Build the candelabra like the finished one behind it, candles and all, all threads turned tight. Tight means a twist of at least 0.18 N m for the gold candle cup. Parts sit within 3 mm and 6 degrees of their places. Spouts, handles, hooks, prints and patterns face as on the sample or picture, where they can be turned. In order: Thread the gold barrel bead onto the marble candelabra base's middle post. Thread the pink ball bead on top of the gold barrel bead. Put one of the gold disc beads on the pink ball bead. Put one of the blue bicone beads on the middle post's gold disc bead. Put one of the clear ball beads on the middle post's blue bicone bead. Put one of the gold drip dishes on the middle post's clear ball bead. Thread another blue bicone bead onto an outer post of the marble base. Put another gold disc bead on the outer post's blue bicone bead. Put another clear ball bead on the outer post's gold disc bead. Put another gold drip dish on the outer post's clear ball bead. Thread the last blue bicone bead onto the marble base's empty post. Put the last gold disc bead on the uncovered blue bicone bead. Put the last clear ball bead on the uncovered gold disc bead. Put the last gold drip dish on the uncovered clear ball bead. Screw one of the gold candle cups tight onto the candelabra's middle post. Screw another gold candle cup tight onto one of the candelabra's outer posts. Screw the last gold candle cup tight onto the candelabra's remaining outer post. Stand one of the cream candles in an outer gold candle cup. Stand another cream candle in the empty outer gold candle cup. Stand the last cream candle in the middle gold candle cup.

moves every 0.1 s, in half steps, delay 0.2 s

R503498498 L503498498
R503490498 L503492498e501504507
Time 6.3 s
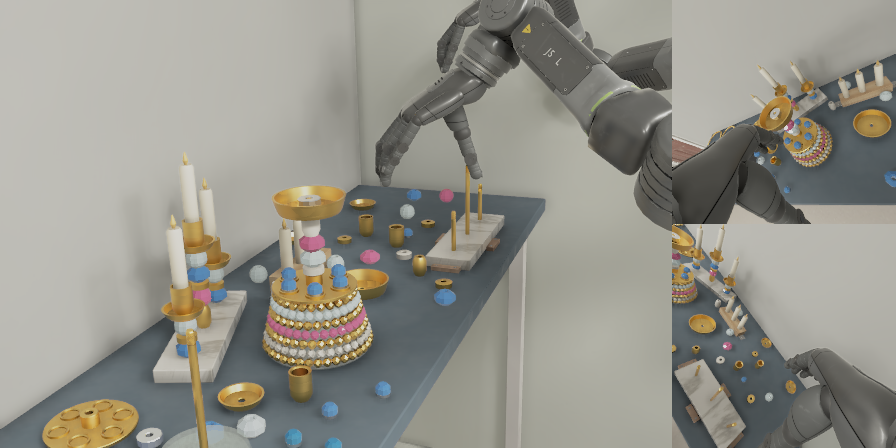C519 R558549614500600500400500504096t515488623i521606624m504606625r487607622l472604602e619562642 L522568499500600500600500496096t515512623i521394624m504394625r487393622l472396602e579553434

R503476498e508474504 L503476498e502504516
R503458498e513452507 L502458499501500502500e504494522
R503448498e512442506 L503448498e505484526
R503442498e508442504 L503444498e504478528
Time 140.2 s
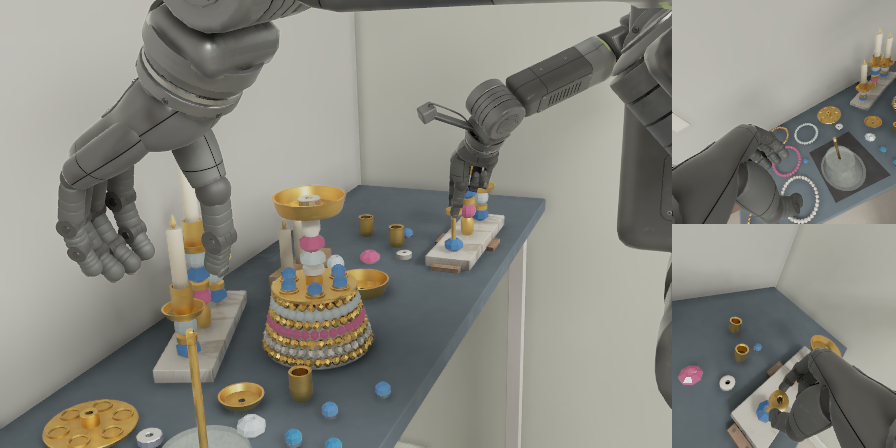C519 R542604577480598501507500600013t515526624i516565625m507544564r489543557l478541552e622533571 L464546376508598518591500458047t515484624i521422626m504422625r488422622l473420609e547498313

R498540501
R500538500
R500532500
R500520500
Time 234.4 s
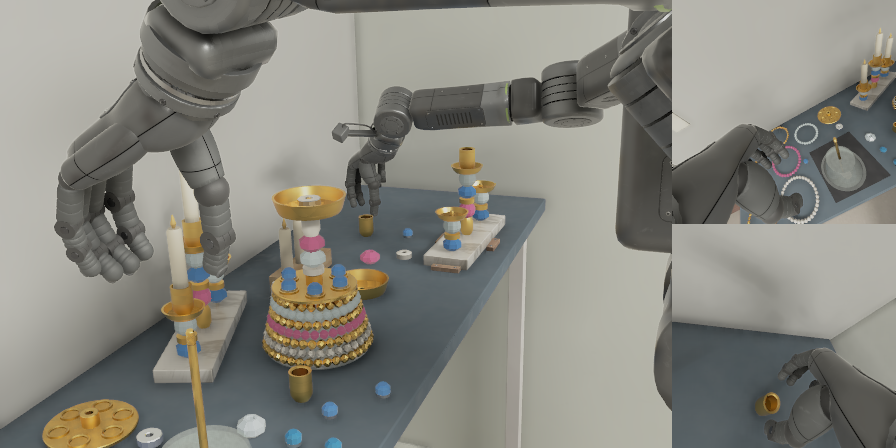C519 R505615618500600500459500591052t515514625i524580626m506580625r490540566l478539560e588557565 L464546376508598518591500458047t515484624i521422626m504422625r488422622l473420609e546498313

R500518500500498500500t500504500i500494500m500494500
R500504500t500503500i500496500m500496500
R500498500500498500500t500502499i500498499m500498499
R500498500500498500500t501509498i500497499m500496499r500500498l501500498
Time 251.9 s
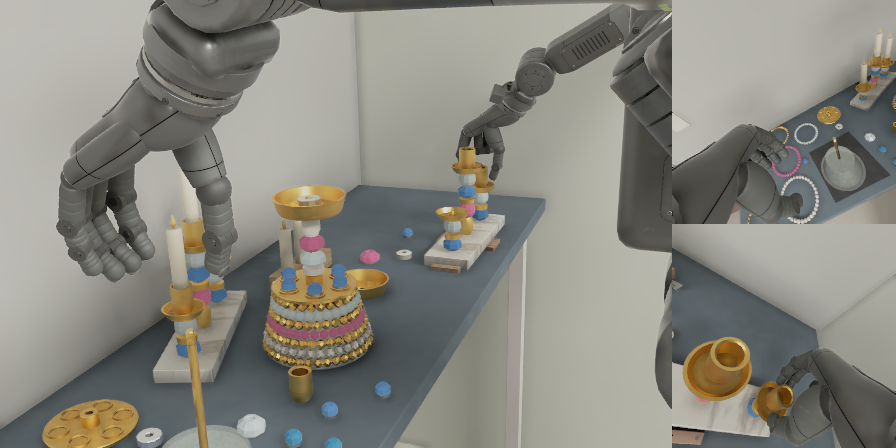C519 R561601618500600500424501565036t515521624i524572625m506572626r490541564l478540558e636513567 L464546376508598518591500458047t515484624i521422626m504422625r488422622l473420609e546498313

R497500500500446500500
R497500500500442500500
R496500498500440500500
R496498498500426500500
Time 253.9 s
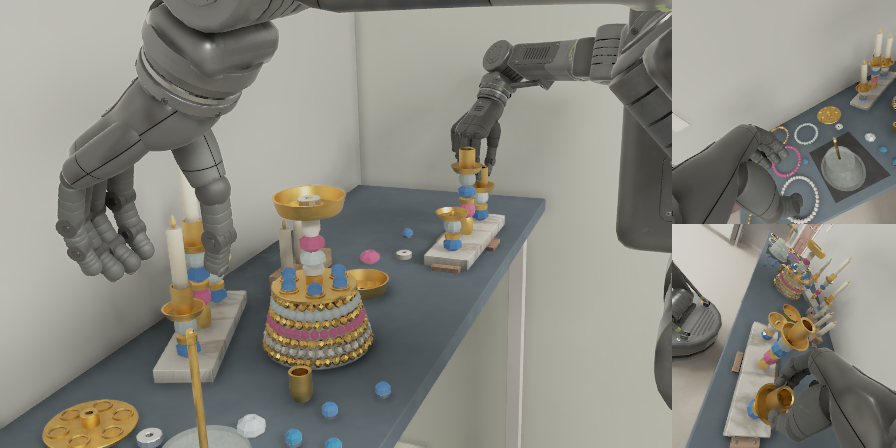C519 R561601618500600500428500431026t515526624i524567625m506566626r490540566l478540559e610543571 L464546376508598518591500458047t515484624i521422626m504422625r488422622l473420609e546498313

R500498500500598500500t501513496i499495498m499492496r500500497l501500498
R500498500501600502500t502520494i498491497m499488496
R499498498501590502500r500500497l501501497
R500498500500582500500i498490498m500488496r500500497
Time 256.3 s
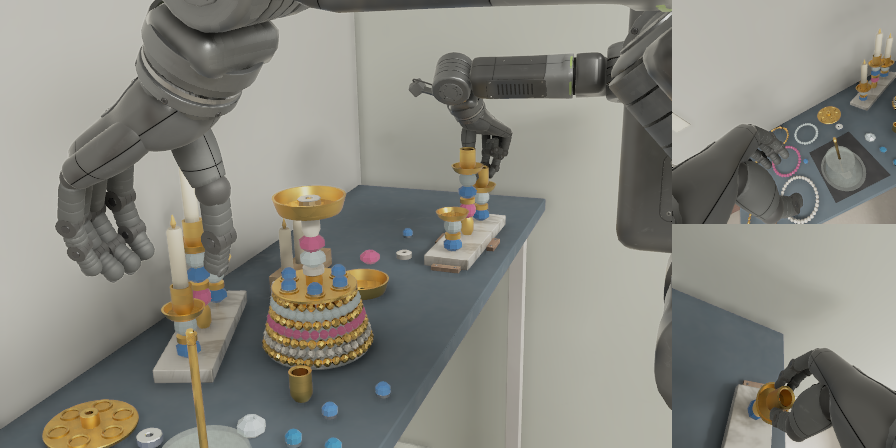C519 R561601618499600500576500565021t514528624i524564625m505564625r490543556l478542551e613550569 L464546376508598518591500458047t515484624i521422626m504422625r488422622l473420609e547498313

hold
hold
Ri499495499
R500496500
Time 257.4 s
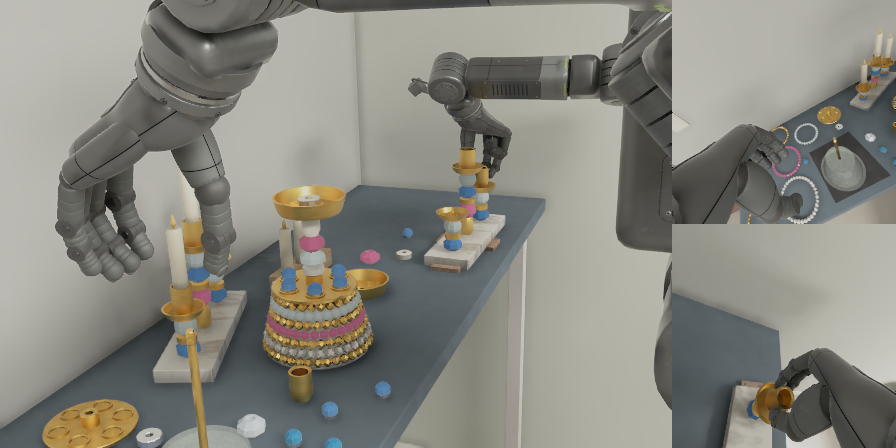C519 R561601618500600500577500564024t515526624i524565625m506565626r490543556l478542551e613550569 L464546376508598518591500458047t515484624i521422626m504422625r488422622l473420609e546498313

R500498500500392500500t500498500i500503500m500503500
R502498499500380500500t499497500i500504500m500504500
R500498497498380501500t499497499
R498498497498392501500
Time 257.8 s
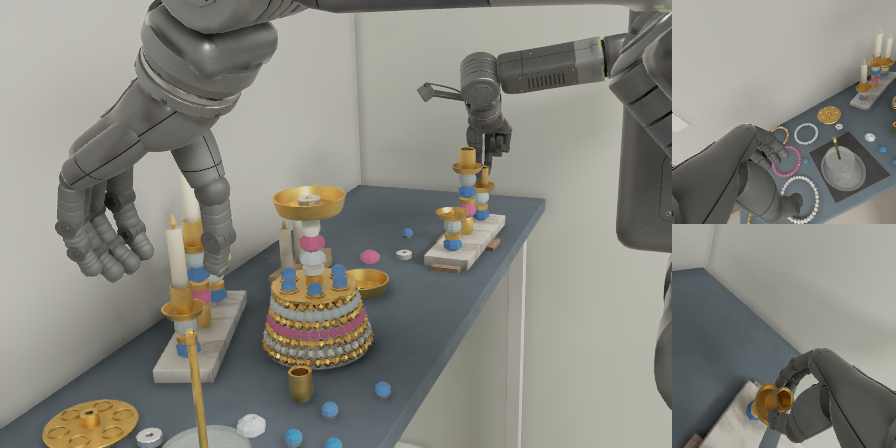C519 R561601619501600500524500597030t516524624i524568625m507568626r490543556l478542551e626540569 L464546376508598518591500458047t515484624i521422626m504422625r488422622l473420609e546498313

R496500498498404501500t499500500i500501500m500502500r500499502l500500502
R497500500498416501500i500501500r500498506l500499503
R498498501500432503500t500500501r500498504l501498506
R500498503501446502500i500501500r500497504l501499504
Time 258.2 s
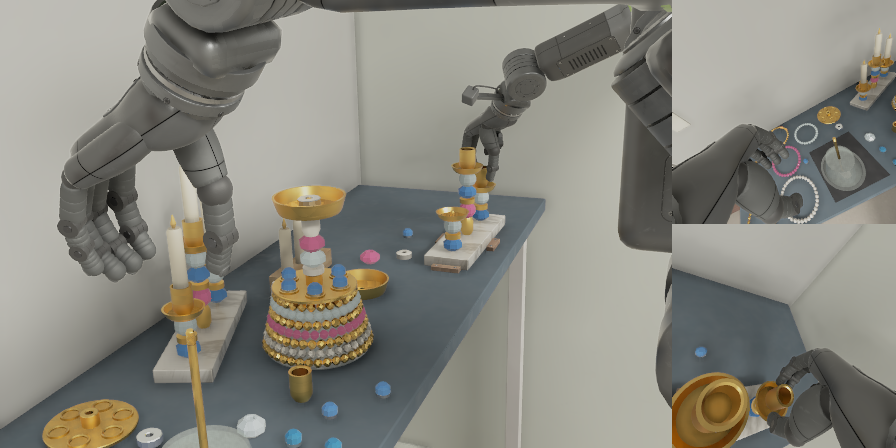C519 R561601618501600500451501587035t515522624i524571625m507571626r490542557l478541552e636518567 L464546376508598518591500458047t515484624i521422626m504422625r488422622l473420609e546498313

R500500503500454500500r500498504l500500503
R498498501500454500500l500500502
R498498501500454500500
R498500501500450500500r500501502
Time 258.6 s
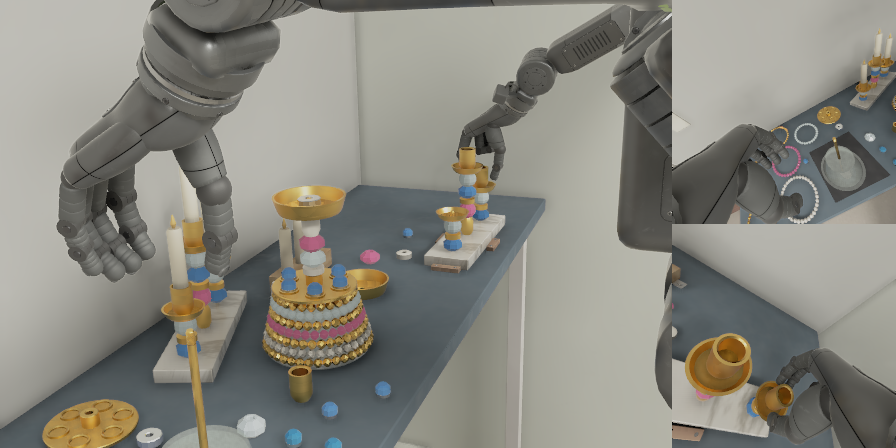C519 R562601618500600500422500562036t515521625i524572625m507572626r490539563l478540557e637513566 L464546376508598518591500458047t515484624i521422626m504422625r488422622l473420609e546498313

R497502500500444500500l500500501
R494500499500442500500
R494498499500440500500
R497498500500424500500l501499501
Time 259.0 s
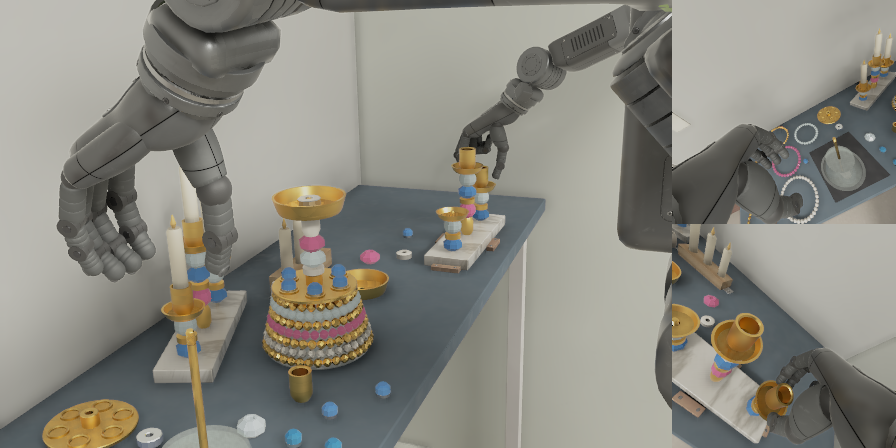C519 R562601618500600500405500530036t515521625i524572625m507572626r490540565l478540559e637518567 L464546376508598518591500458047t515484624i521422626m504422625r488422622l473420609e546498313

R498498501500402500500
R498500501500392500500e408596518
R500504500499394498500
R498500497500408497500
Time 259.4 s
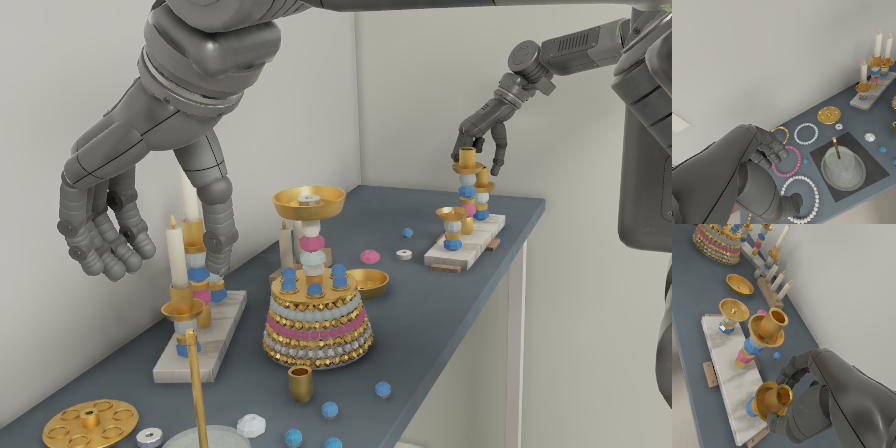C519 R562600619499600500404499472036t515521625i524572625m507572626r490540566l479539560e631532569 L464546376508598518591500458047t515484624i521422626m504422625r488422622l473420609e546498313

R496498495500446497500
R499496498500480497500
hold
hold
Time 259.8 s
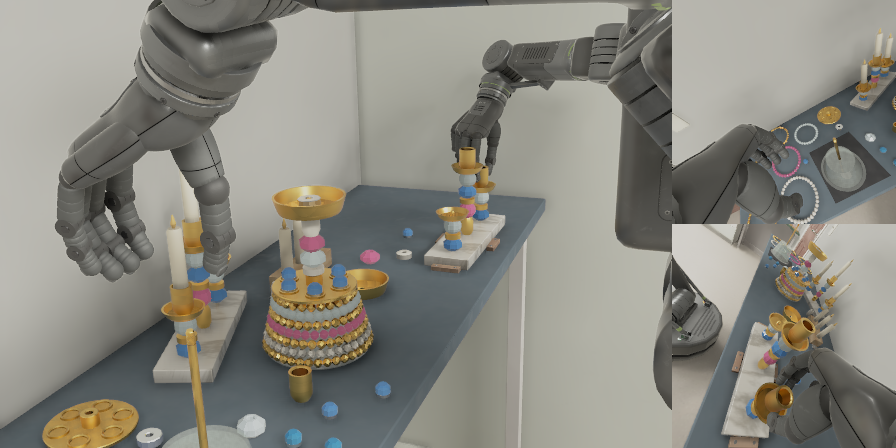C519 R561601618499600500431499428036t515521625i524572625m507572626r490540566l479539560e609542571 L463546376508598518591500458047t515484624i521422626m504422625r488422622l473420609e546498313

R502500499502504499500t500505500i500497501m499495500
R500500500500506500500t500506500i500496501m499494500
R500498500500506500500t500506500i500495500m500494500
R499498498500508500500t500505500i500494500m500498500
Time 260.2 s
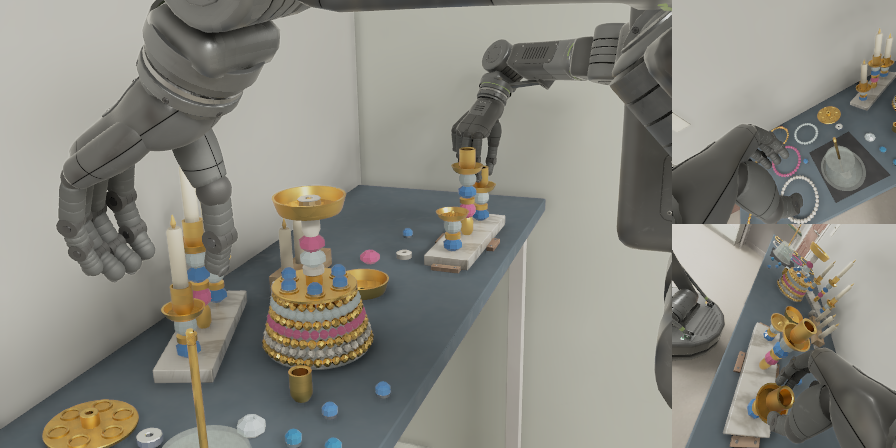C519 R562601618500600500431500428031t515524625i524571626m506569626r490540566l479539560e608542572 L464546376508598518591500458047t515484624i521422626m504422625r488422622l473420609e546498313

R502498499502528499500t500504499i499496499m500497499l500500499
R500500500500552500500t501509497i499495498m500495497r500500497l500500497
R501498502500580500500t501510497m500494497
R500498500500600500500t501512496i499494498m500493497r500500497l501500497
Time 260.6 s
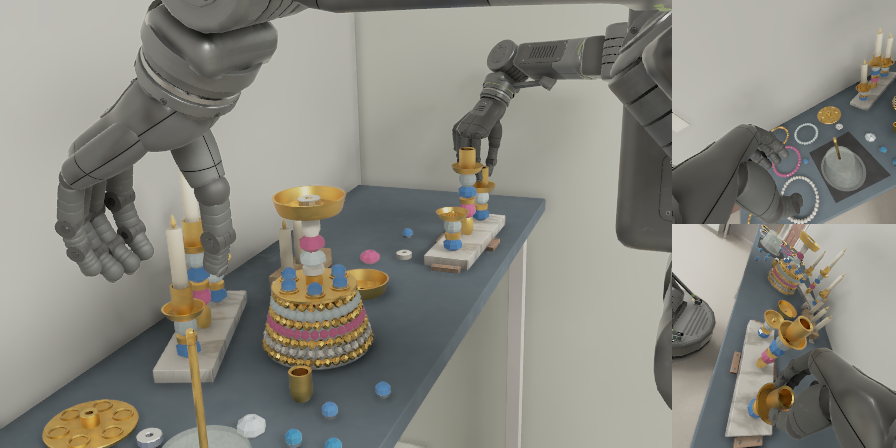C519 R562601618500600500421500439024t515528625i524566626m506567626r490540566l479539559e614542571 L464546376508598518591500458047t515484624i521422626m504422625r488422622l473420609e546498313

R500496500501600502500t501513496i499493498m500492497r500500497l501501497
R500496500501590502500t501515496i499491498m499490497
R501498502500580500500t501517495i499490497m499489496r500500497l500500498
R500498503500568500500i498490497r500500497l500500498e520452490
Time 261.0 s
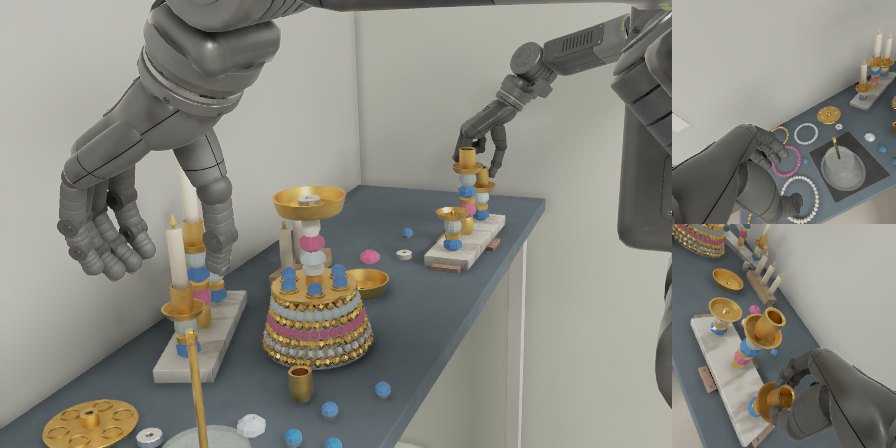C519 R562601618500600500400500500022t515530624i524566625m507567625r491540561l479540555e633528568 L464546376508598518591500458047t515484624i521422626m504422625r488422622l473420609e546498313

R500498503501554502500m500489496l500500498
R500498503501546502500r499501498l500501498
R502498503502544499500t501515496i499492498m500491497
R501498502502544499500t501517494i499490497m500489496l500501499
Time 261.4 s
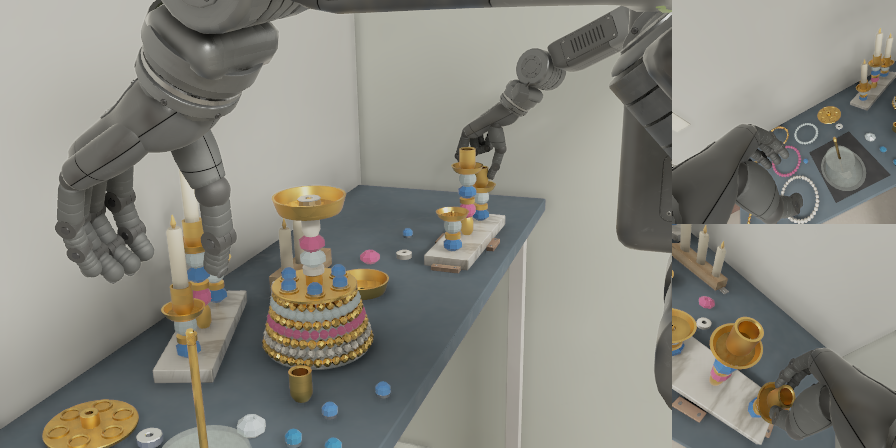C519 R561601618500600500410500543021t516530624i524566625m506567625r491540558l479540553e637517567 L464546376508598518591500458047t515484624i521422626m504422625r488422622l473420609e546498313

R501498502500544500500r500501499l500501499
R501498502500548500500i498490497
R501498502500552500500r500502499e507520499
R500498503502556499500t500515496i498491498m499490497
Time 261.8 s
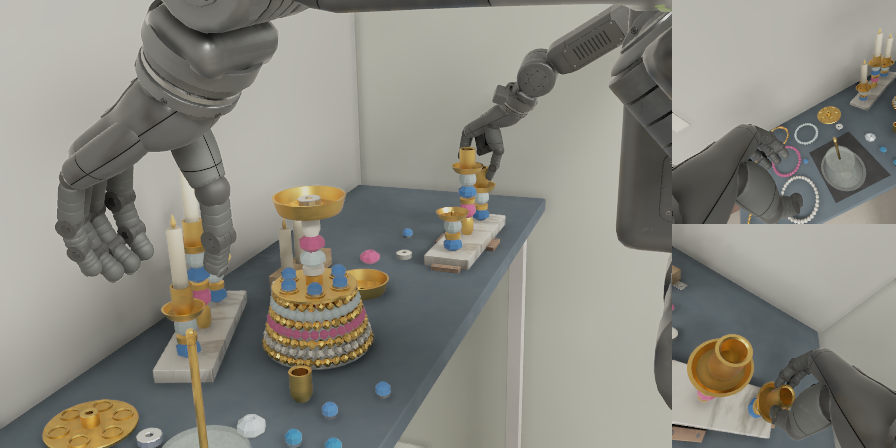C519 R561601618500600499428500569021t516530624i525565625m506567625r490541557l478541551e637512566 L464546376508598518591500458047t515484624i521422626m504422625r488422622l473420609e546498313

R500496503502558499500t500516495m499489496
R501498504500576500500t500511497i499494498m500493497
R501498504500600500500t500513496i499493498m500492497
R501498504500616500500t500516495i498492498m500492497
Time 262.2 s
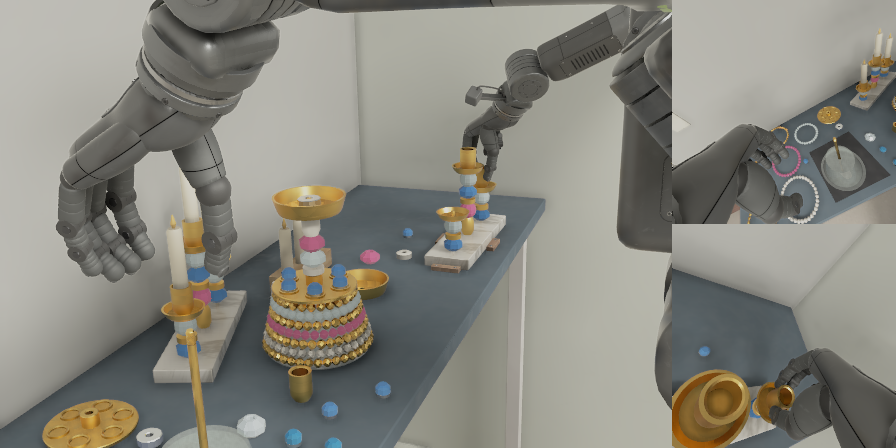C519 R561601618500600500460500592022t516529624i524565625m506566625r490543556l478541551e637517567 L464546376508598518591500458047t515484624i521422626m504422625r488422622l473420609e546498313

R501498504500622500500t500519494i498492498m499491497e429614512
R502498503499624498500
R501498502499620496500m500492497e394584504
R503498500499586496500
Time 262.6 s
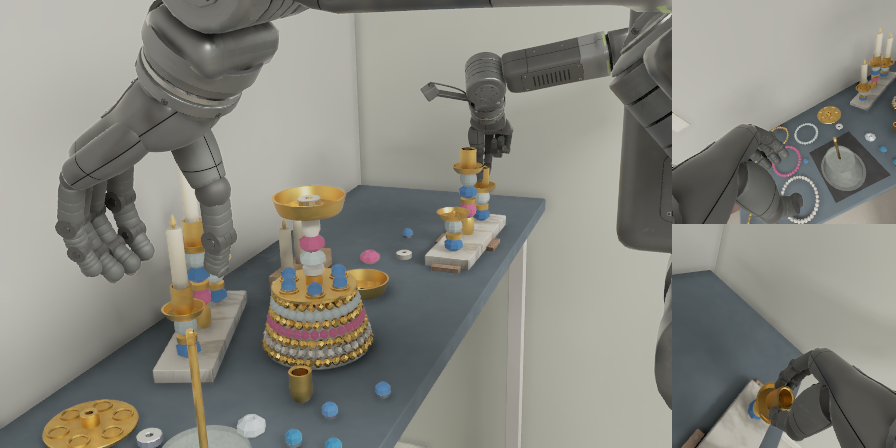C519 R561601618498600500540501591022t516528624i524564625m506565625r490543556l478541551e628537569 L464546376508598518591500458047t515484624i521422626m504422625r488422622l473420609e546498313

R502496499500540497500
hold
hold
R503498500500496500500t501518495i499493498m500492497
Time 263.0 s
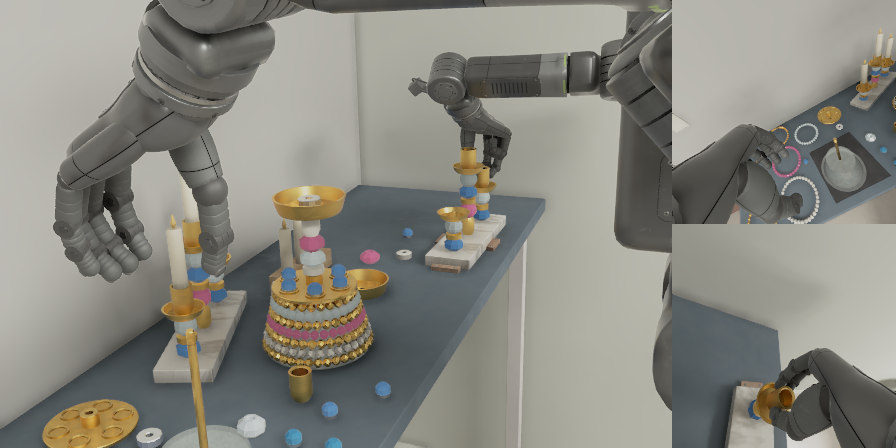C519 R561601618500600500579500561022t515528624i523564625m506566625r490543556l478541551e613548570 L463546376508598518591500458047t515484624i521422626m504422625r488422622l473420609e546498313

R500498500500492500500t500508498i500497499m500496499
R500496500499472498500t500499500i500501500m500501500
R503498500499448498500
R503498500500420500500t500499500i500502500m500502500
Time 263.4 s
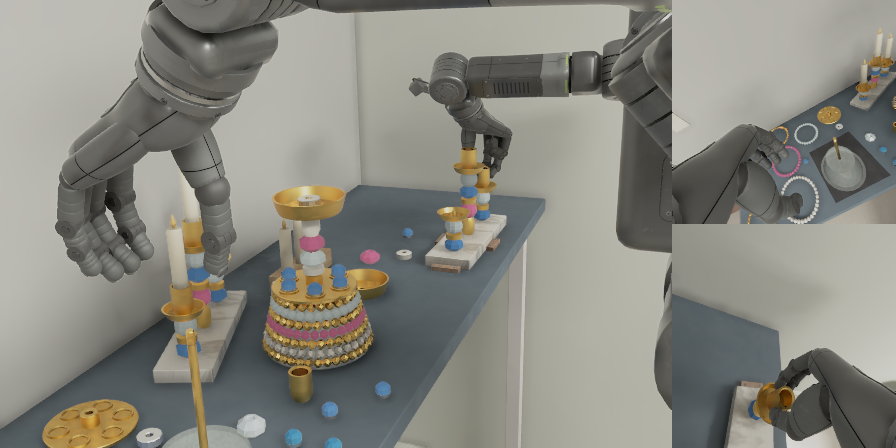C519 R561601618500600500577500564023t515528624i524565625m506566625r490543556l478541551e613548570 L464546376508598518591500458047t515484624i521422626m504422625r488422622l473420609e546498313

R502498499500402500500t500499500i500503500m500503500
R502500496498392501500t499498500i500504500m500504500
R500500497498392501500t499497500i500505500m500504500r500500503l500500503
R500500497498392501500t498497499r500499504l500499503
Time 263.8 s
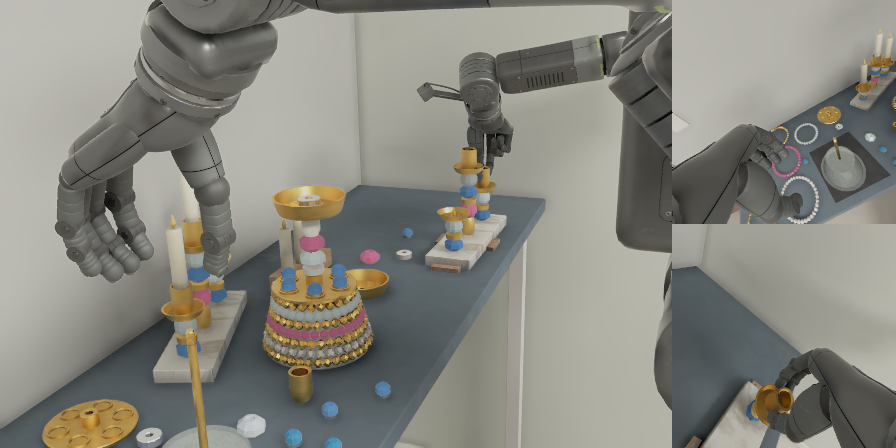C519 R562601618500600501528499596029t516524625i524567625m506569625r490543556l478541551e626538569 L464546376508598518591500458047t515484624i521422626m504422625r488422622l473420609e546498313

R499500496498394501500t499498500r500498507l501498506
R499498498498414501500
R497498500500436500500r500501503l500500503
R497500500500448500500r500500502l500500502
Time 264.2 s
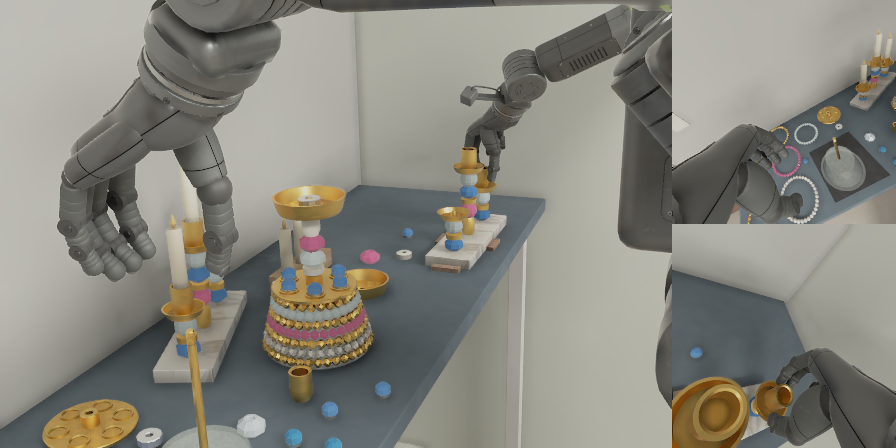C519 R562601618500600500456500590036t515521624i524572625m506572625r490541562l479540556e637519567 L464546376508598518591500458047t515484624i521422626m504422625r488422622l473420609e546498313

R500500500498450501500r500500502
R500498503500452503500
R498498501501454502500r500499501l500500501
R497498500502454499500
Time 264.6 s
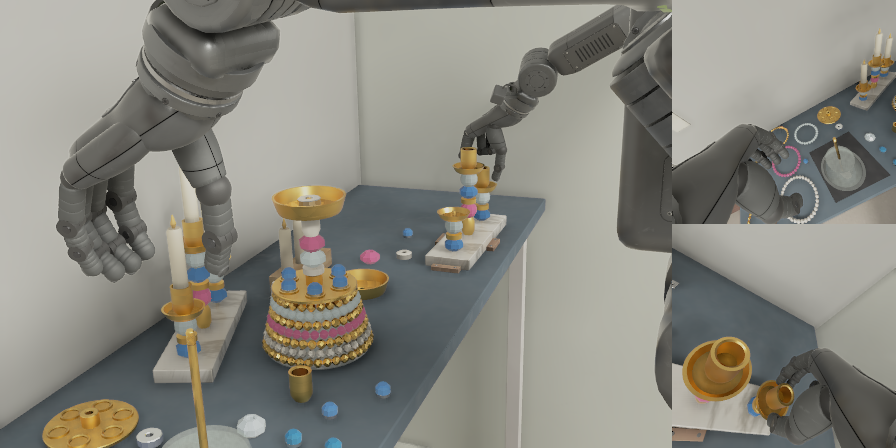C519 R562601618500600499425501566036t515521625i524572625m506572625r490541565l479539559e638514566 L464546376508598518591500458047t515484624i521422626m504422625r488422622l473420609e546498313

R497500500500452500500
R497500500500450500500
R497500500500440500500
R497500500500428500500
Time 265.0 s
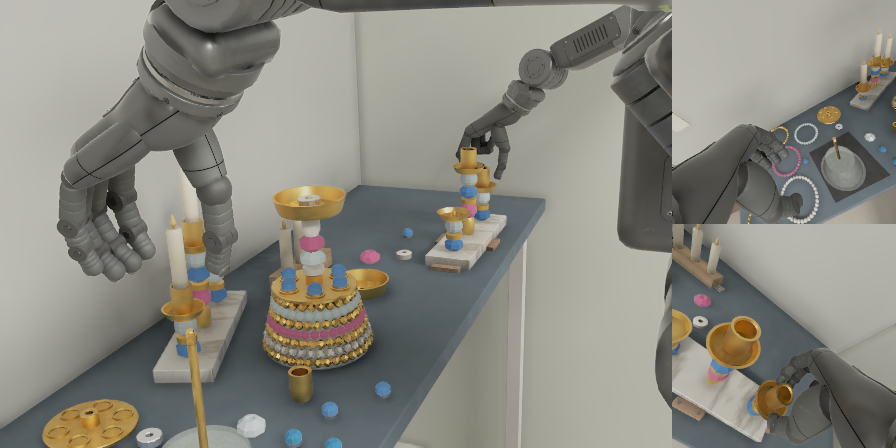C519 R563601618500600500408500539036t515521625i524572625m506572625r490540566l478540559e638517566 L464546376508598518591500458047t515484624i521422626m504422625r488422622l473420609e546498313

R496498501500418500500
R496498501500406500500
R497500500500396500500
R500502500500394497500
